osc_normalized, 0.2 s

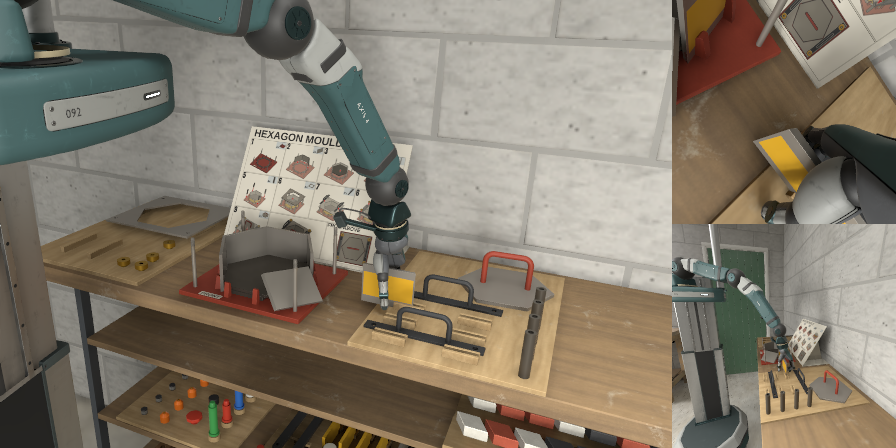R 380 484 28, 10 -46 -88, 4 89 -46, 26, tips 15 34 124, 23 76 97, 5 76 103. Base. Camera 545 -494 553, -25 90 -35, 96 27 3

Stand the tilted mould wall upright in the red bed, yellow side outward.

[0.003, 0.014, 0.067, 0.000, 0.000, 0.000, 0.45, 0.000, 0.000, 0.000, 0.000, 0.000, 0.000, 0.000, 0.000, 0.000, 0.000, 0.000, 0.000]
